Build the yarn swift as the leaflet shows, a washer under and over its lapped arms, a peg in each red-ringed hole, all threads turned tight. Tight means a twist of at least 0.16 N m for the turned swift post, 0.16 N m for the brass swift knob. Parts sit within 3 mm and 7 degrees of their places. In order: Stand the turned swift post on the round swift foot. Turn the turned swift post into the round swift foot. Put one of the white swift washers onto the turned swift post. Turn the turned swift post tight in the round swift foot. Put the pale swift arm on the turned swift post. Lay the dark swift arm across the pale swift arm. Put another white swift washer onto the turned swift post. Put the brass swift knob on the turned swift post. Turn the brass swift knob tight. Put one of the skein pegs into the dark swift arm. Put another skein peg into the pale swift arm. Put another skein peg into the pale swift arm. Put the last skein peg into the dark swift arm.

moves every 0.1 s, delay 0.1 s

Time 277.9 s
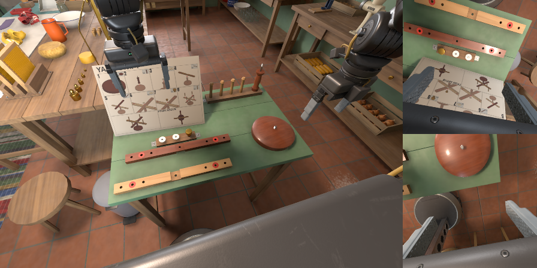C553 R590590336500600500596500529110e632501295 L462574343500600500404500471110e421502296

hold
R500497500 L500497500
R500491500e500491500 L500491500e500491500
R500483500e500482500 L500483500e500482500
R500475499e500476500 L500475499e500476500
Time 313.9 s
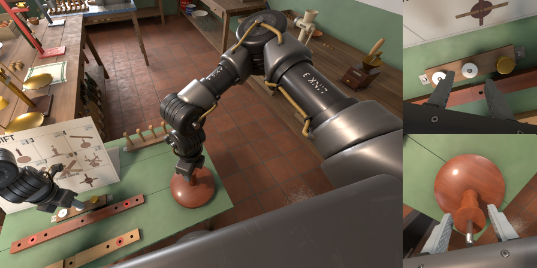C553 R492641311501600500515500599056e533542343 L383662287500600500599500487048e349556251

R500499500500438500500e497493498
R500500500500438500500
R500500500500437500500
R500500500500437500500e497493498
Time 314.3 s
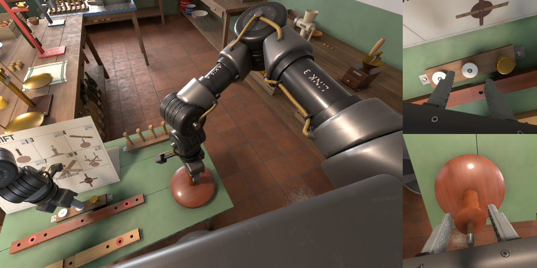C553 R492641311500600500434500575056e532539343 L383662287500600500599500487048e350556251

R500500500500438500500
R501500500500437500500
R500499500500437500500e497493498
R501499500500437500500
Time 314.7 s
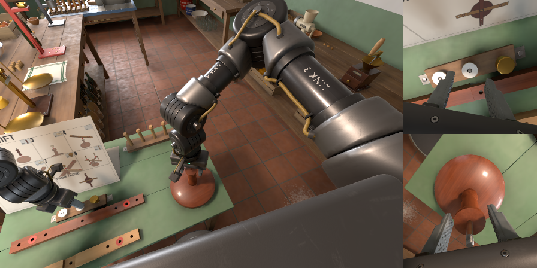C553 R492641311500600500400500496056e531537342 L383662287500600500599500487048e350556251

R500500500500437500500
R500500499500438500500e497493498
R500500500500438500500
R500499500500437500500
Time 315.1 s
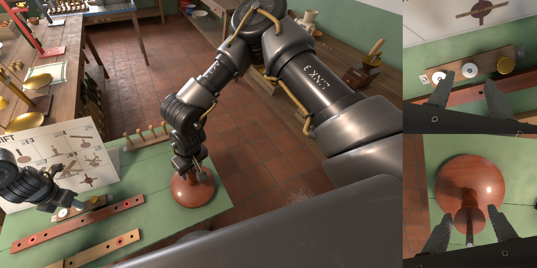C553 R492641311500600500439500421056e530534341 L383662287500600500599500487048e350556251

R500500500500437500500e496492497
R500500500500437500500
R501500500500437500500
R500499500500442500500
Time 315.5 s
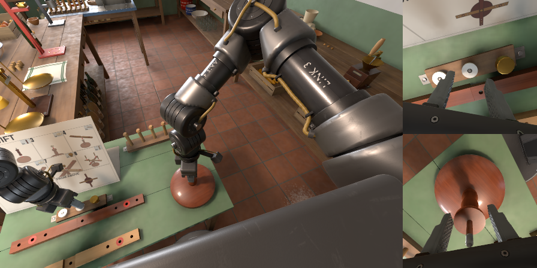C553 R492641311500600500522500403056e528531340 L383662287500600500599500487048e350556251

R501500500501462500500e497494498
R500500500500484500500
R500500500500497500500
hold
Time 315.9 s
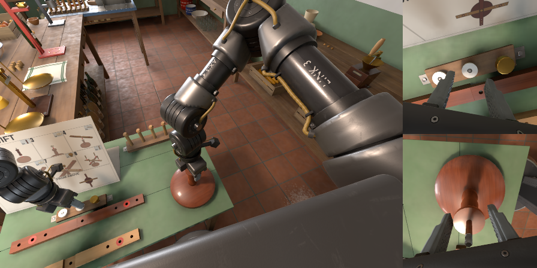C553 R492641311500600500563500422056e527530340 L383662287500600500599500487048e350556251

hold
hold
R500500500500500500474
hold
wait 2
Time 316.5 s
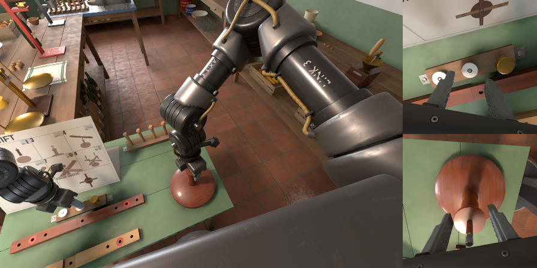C553 R492641312500600500563500422044e527530340 L383662287500600500599500487048e350556251

hold
hold
R500500500500504500500
R501500500500524500500
R501501500500547500500
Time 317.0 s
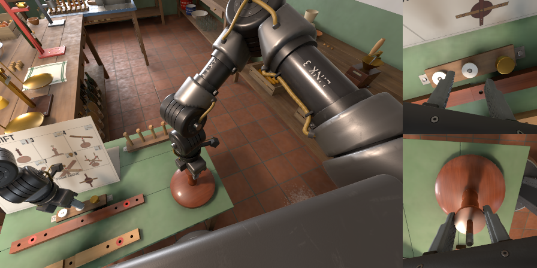C553 R492641312500600500558500419042e528531340 L383662287500600500599500487048e350556251

R501501500500560500500e505507504
R501501500500563500500
R501501500500563500500e504506503
R501501500500563501500
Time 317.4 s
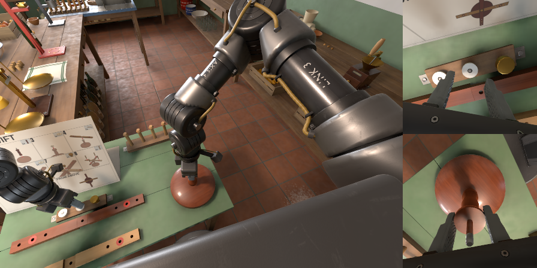C553 R492641312501600500481500402042e529534341 L383662287500600500599500487048e350556251

R501501499500563501500
R500501500500563501500e503507502
R500501500500563501500
R500501499500562501500 L501501500
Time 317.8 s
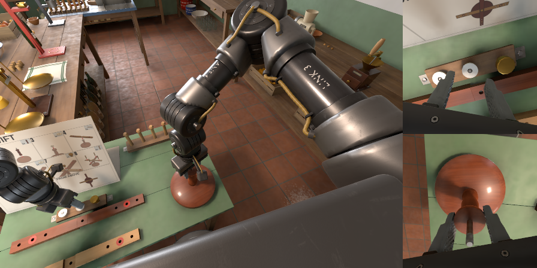C553 R492641312501600500412500452042e531536342 L383662287500600500599500487048e350556251

R500501499500563501500e505507503 L500507501
R500501500500563501500 L500513503
R500501500500563501500 L500515502
R500501500500563501500e504507502 L500514500
